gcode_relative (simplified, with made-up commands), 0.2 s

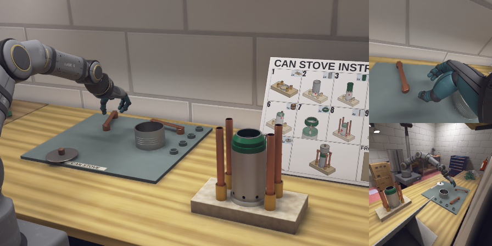R 705 151 95, 24 43 -87, 86 -51 -2, 40, tips 13 13 105, 17 66 105, 4 66 105. Base. Camera -420 -670 573, 83 43 -36, 44 -90 -5

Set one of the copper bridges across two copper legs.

G91 G1 X7.8 Y13.7 Z-11.4 A-0.4 B0.1 C-0.5 S40.5
